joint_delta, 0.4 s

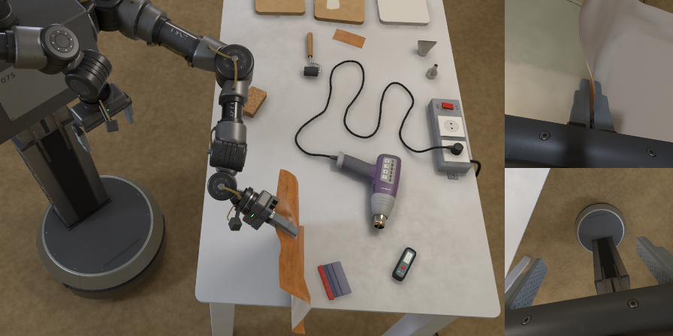R joints 153 -6 -119 104 -35 52 -150, 386 36 482, 0 0 -100, 0 -100 0, 110. L joints 84 26 -100 78 -18 -68 35, 815 247 317, 92 30 -24, -19 -19 -96, 2. Torso joints 918. Camera 1094 -223 1543, -34 37 -87, 68 74 5

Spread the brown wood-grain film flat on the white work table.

R500499500498500501500500 L515552651560360491484498
